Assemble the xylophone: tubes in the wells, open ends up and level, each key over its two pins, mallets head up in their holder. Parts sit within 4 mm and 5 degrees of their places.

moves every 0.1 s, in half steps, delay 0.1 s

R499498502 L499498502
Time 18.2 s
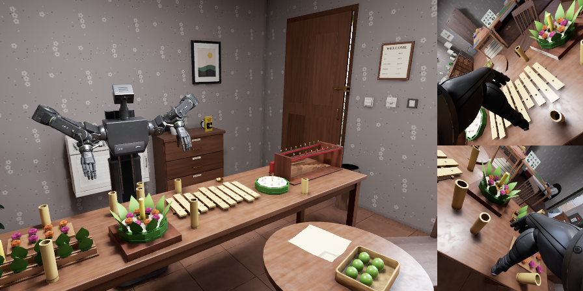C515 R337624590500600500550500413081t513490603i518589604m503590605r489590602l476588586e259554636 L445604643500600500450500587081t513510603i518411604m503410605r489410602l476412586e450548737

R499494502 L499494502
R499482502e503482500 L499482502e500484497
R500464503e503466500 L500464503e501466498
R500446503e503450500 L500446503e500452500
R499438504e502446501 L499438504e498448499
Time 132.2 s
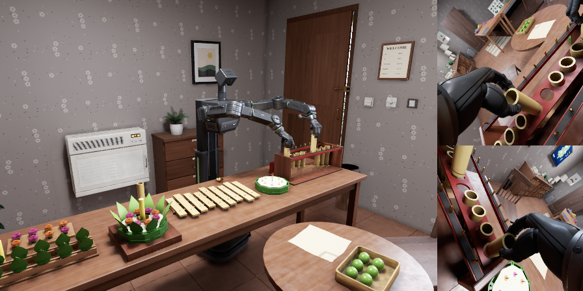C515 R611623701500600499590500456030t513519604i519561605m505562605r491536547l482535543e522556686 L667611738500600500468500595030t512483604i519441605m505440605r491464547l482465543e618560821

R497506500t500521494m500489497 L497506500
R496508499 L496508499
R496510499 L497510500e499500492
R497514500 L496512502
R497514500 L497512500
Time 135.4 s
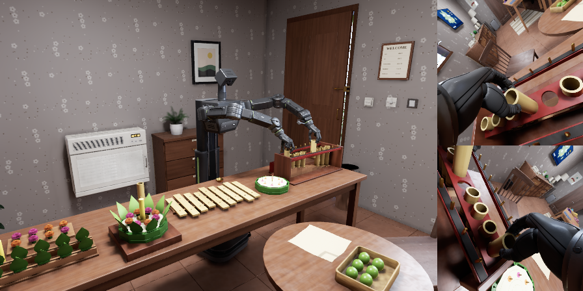C515 R611627701500600500590500456030t513519604i520561605m505562605r491536547l482535543e522559686 L667622738500600498431501572030t512483604i519441605m505440605r491464547l482465543e618557820

R496550499t501520494m500489496 L494572501e505550486
R496556499 L494554501i500506499e504540488
R496548499t501515497i499494499m500492498 L497538500498500499500t500488498i500504499m500507498
R497526500t500505499i500498499m500497499 L497518500t500496500i500501500m500503500
R496512499t500499500i500501500m500501500 Lt500501500i499499500m500499500
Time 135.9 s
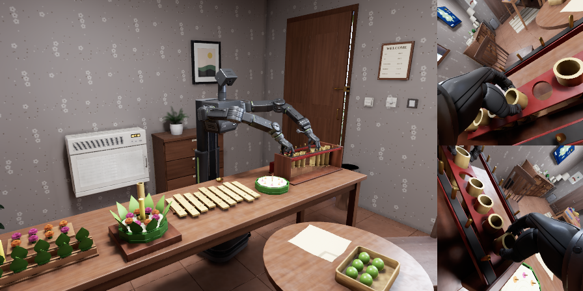C515 R611636701500600500590500456030t513519604i520560605m506562605r491536547l482535543e523564686 L667636738500600499431501572030t512483604i520441606m505440605r491464547l482465543e619565818

R497500500501500498500t500499500i500501500 Lt500501500i499498500
R497500500t500499500i500502500m500502500 Lt500502500i500498500m500498500
Rt500498500i500502500m500502500 Lt500502500i500497500m500498500
Rt500494500i500505500m500505500r500499501l500500501 Lt500505500i500493500m500495500r500501501l500500501
Rr500498503 Lt500503500i500494500r501502503
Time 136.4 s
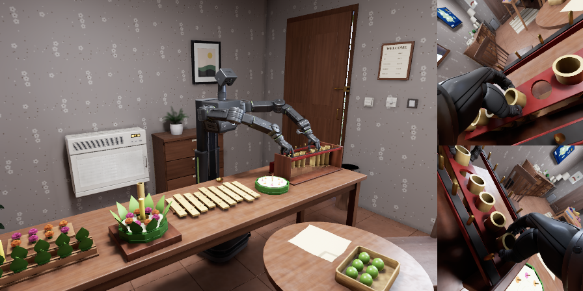C515 R611637701501600501590500456035t513516605i520563605m506565605r491536547l482535543e523565686 L667637738501600498431502572035t512486605i520438606m505437605r491464547l482465543e619566818

Rt500496500m500502500r500499505l500499503 Lr500501505l501502504
Rr500499504l501498505 Ll500501503
R497494500m500499500 L496494499r500500502l501501505
R498474499r500500502l500500503 L496472499r500500502
R495448497l500500501e494470498 L491448499500502500500l501501503
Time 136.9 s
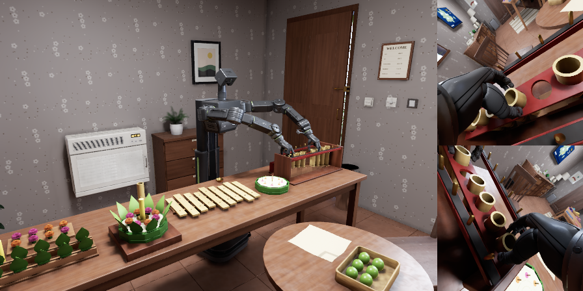C515 R611637701501600501590500456044t512511605i520567605m506568605r491534552l482533547e523565686 L667637738501600498431502572043t512489605i519433606m505433605r491466552l482466546e619566818

R480426483500498500500r500500502l500500501e475452487 L474438489500514500500r500500502l500500501
R460420467500496500500t500498500i500502500m500502500l500500501 L453446479501528498500r500500502l500500501
R436444442500494500500r500500502 L436464469501540498500l500500501
R418474425500492500500l500500501 L428480464500544500500
R409498414500490500500 L426490462502546501500r500500501
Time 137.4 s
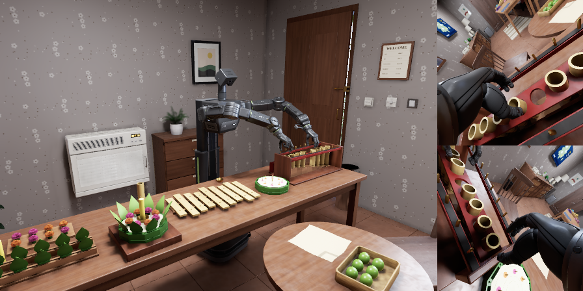C515 R608625698501600501590500457045t512510605i520568605m506568605r491534554l482533549e516556681 L663628736501600498438502579043t512489605i520433606m505433605r492466554l482467550e618562821

R406506411500488500500e402498455 L426492462502546501500
R406508411499488502500 L425492464500546500500
R406508411500490503500 L425492467500546500500e499506480
R406510414500490503500 L425492467500546500500
R407508413500490500500 L427492465500546500500
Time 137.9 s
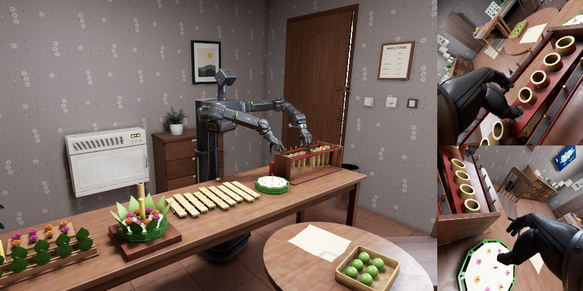C515 R587625676501600500594500465047t512509605i520569605m506569605r491534555l482533550e494556671 L646625726501600499473501596043t512489605i520433606m505433605r492466555l482467550e618563819

R406510411500490500500 L426494462502546501500
R406508411500490500500 L428492464502546501500
R407508413499490502500e419516497 L427492465502546501500
R408510415499490502500e428514501 L430492468500544500500
R411518418499490502500 L439494472499538502500
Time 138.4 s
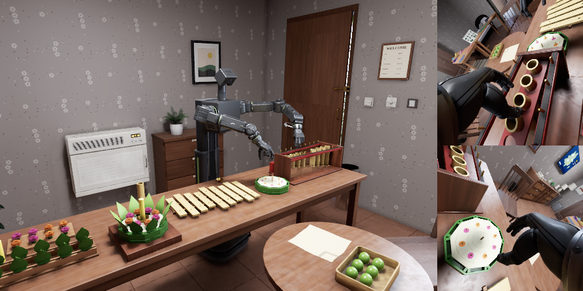C515 R567627656501600501596500473047t512509605i520569605m506569605r491534555l482533550e472560668 L630624718501600500508500600043t512489605i520433606m505433605r492466555l482467550e618566813

R418530425500492500500 L453494479499530502500
R440542446500494500500 L472496488499518502500
R466548469 L488498496500508500500
R485536490
R496518499
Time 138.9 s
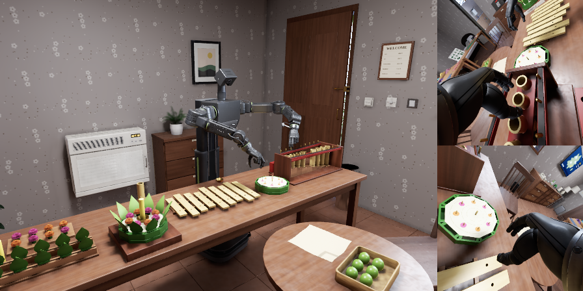C515 R551634641500600501598500478047t512509605i520569605m506569605r491534555l482533550e462566668 L621623713500600500528500596043t512489605i519433606m505433605r492466555l482467550e617568808

hold
hold
hold
R500498503
hold
R504498505 L501500506
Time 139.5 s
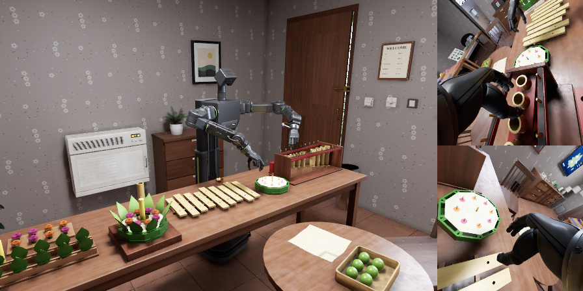C515 R551637641500600501598500478047t512509605i520569605m506569605r491534555l482533550e462567668 L621623713500600500528500596043t512489605i519433606m505433605r492466555l482467550e617568808

hold
R503498507
hold
hold
hold
B500499498
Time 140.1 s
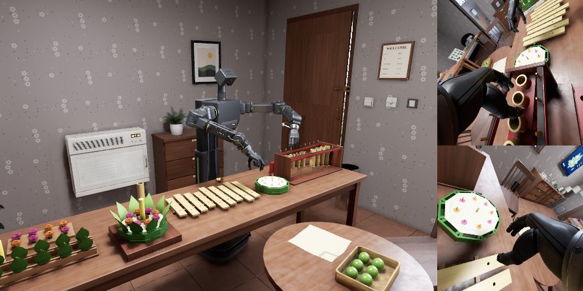C515 R551637641500600501598500478047t512509605i520569605m506569605r491534555l482533550e462567668 L621623714500600500528500596043t512489605i519433606m505433605r492466555l482467550e617568808

B500495489
R499498502 B499488473
B497480456
B496474443
B496470434
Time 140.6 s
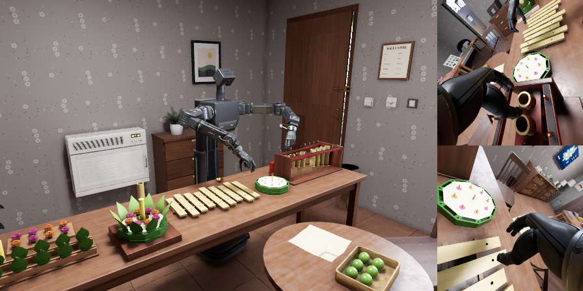C515 R533636633500600501595500469047t512509605i520569605m506569605r491534555l482533550e450567667 L609623699500600500537501593043t512489605i519433606m505433605r492466555l482467550e615568796

B496469431
B496469433
B496473440
B497478450
B498485465
